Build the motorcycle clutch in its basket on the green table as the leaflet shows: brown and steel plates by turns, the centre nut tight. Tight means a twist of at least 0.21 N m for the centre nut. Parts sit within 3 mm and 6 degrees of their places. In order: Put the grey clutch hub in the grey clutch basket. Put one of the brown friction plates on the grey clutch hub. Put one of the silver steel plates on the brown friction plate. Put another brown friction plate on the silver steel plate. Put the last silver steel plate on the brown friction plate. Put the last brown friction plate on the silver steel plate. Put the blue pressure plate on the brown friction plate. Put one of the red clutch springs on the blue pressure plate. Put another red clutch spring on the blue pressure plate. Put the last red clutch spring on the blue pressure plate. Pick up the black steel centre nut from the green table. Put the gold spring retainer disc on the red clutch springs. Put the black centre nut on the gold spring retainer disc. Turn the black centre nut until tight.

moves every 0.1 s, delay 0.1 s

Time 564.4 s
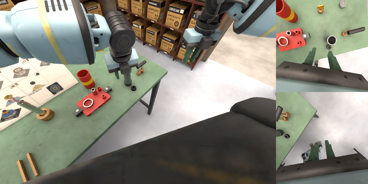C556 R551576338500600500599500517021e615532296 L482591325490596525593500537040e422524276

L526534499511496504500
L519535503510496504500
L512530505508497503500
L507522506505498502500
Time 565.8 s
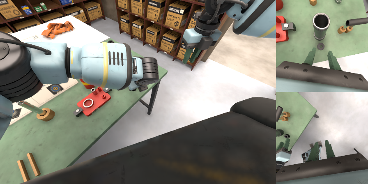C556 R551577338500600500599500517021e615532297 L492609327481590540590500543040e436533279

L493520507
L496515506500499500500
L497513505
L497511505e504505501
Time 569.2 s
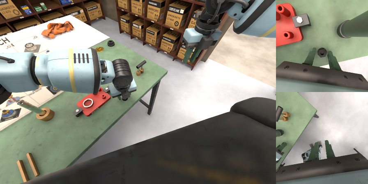C556 R551576338500600500599500517021e615532296 L477618316495599512593500536040e416537276

L500498501490503496500
L500499500495502498500
hold
hold
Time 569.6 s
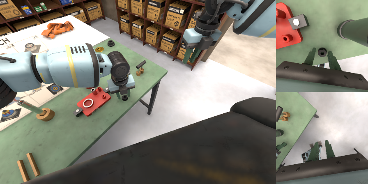C556 R551577338500600500599500517021e615532296 L477618316500600500595500532040e416539276

hold
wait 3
L502506499500503500500
L503511497499505500500
L502508498499504500500
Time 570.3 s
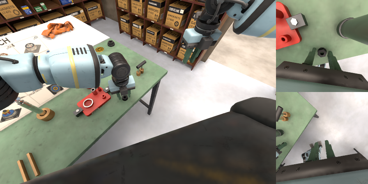C556 R551577338500600500599500517021e615532297 L478620315500600499596500529040e417541276

hold
L500501500
L500501500500500500475
L500500500
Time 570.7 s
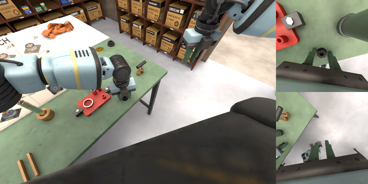C556 R551577338500600500599500517021e615532297 L478621315500600499596500527040e417541276

hold
hold
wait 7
L500500500500500500513
hold
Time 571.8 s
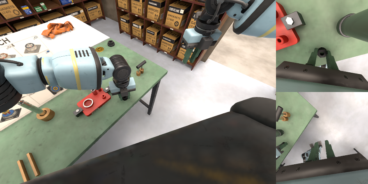C556 R551577338500600500599500517021e615532296 L478621315500600499596500527029e417541276

hold
hold
L500495500
L500483500
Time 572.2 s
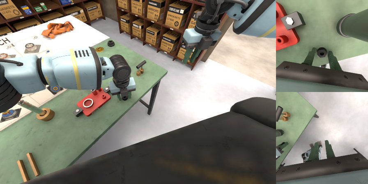C556 R551577338500600500599500517021e615532296 L478621315500600499596500527042e417541276

L500475500
L500475500
L500482500e499487499
L500491500
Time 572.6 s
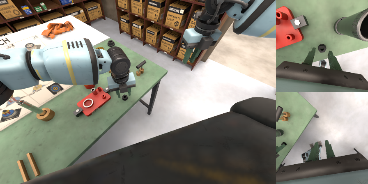C556 R551577338500600500599500517021e615532297 L478612315500600499596500527042e415537276

L500498500500500500500
hold
hold
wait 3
L500508500500505500500
